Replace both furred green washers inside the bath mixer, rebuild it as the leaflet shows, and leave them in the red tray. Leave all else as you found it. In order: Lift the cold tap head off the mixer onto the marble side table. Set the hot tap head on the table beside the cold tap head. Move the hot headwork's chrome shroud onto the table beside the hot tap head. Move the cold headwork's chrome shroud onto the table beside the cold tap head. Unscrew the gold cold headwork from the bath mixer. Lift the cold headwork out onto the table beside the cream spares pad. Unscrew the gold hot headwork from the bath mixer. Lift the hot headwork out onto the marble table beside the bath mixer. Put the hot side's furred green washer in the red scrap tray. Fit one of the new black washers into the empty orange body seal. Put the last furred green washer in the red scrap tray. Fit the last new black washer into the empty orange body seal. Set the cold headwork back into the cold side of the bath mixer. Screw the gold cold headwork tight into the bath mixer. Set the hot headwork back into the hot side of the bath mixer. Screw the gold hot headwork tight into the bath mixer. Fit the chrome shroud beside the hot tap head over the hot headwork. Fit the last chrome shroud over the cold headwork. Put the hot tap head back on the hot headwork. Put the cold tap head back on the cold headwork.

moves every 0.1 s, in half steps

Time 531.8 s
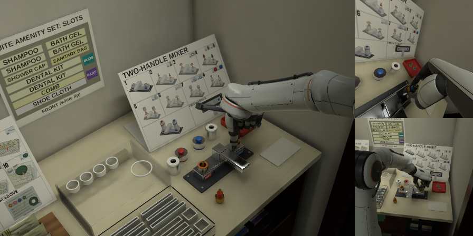C540 R536719485499600500545500589009t521545676i523587678m509564589r486561579l469559572e584608382

R498500498500594496500
R498500498500600496500
R498498500498600498500
R498500500498602498500
R498500500498604498500
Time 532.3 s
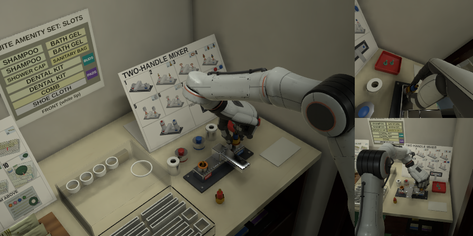C540 R535719485500600501597500524009t521545676i523587678m509564589r486561579l469559572e570618396

R498500502498606498500
R500500502498596500500t503511497i501489497
R500500502498580500500t501502500i500498500
R500500500496558500500t500499500i500501500
R500500500498528502500t500498500
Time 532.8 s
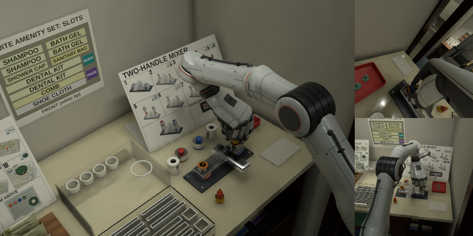C540 R535719485501600500589499453012t520544676i522589678m509564589r486561579l469559572e562634413

R502500500498498502500t501498500i500501500
R502498498498468502500t501497500i500501500
R502498498500440500500t501494500i500506499m500498504r500498503l501498503
R502496498500416500500t500494500m500499505r500499505l500498505
R502496498500402500500i499505500m500498510r501496506l501496506
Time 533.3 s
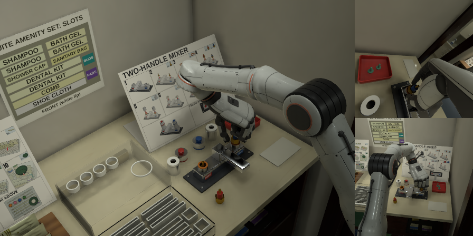C540 R535720486500600499600500502021t521537676i522595677m509563594r486559584l469557576e564627406

R502496498502396502500m500500507r500498508l501498507
R500496498502398502500m500501506r500500505l501500505
R500496498502398502500m500500503r500500506l500501504
R502496498502398502500m500500503r500500503l501500503
R502496498502404502500m500500503r500500503
